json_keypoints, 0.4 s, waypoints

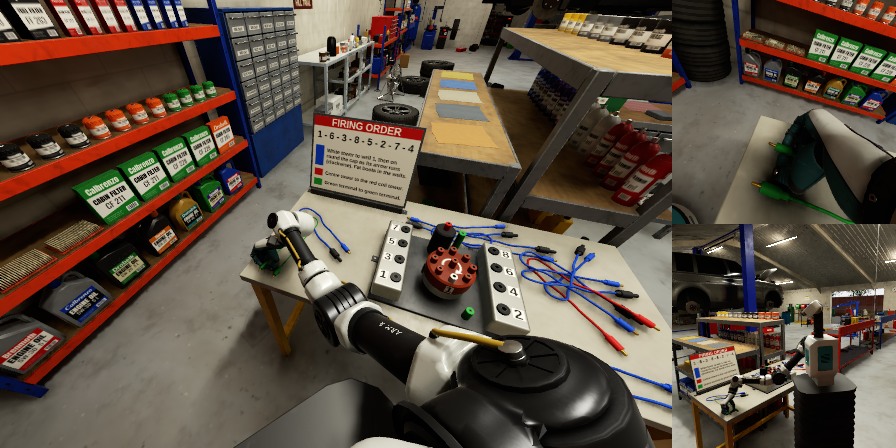R 603 -74 -4, -21 33 -92, 84 54 0, 4, tips 18 32 106, 19 59 108, 6 43 74, -10 41 66, -21 39 60. Base. Head -30 42. Camera 77 -44 651, 62 -37 -69, -50 -87 1
{"arm": {"points": [628.6, -113.3, 106.2, 593.3, -80.5, -4.3, 613.3, -67.5, -4.3], "thumb": [17.8, 32.2, 105.8], "index": [18.7, 58.8, 107.6], "middle": [6.3, 43.4, 74.0], "ring": [-9.8, 40.5, 65.8], "little": [-21.4, 39.4, 59.7]}, "base": [0.0, 0.0, 0.000], "head": [-0.523, 0.735]}

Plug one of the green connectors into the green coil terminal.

{"arm": {"points": [627.9, -113.2, 104.4, 593.9, -79.4, -6.0, 610.7, -68.5, -6.0], "thumb": [18.9, 49.2, 96.7], "index": [21.5, 42.5, 97.5], "middle": [6.3, 43.4, 71.0], "ring": [-9.8, 40.5, 62.8], "little": [-21.4, 39.4, 56.7]}, "base": [0.0, 0.6, 0.001]}
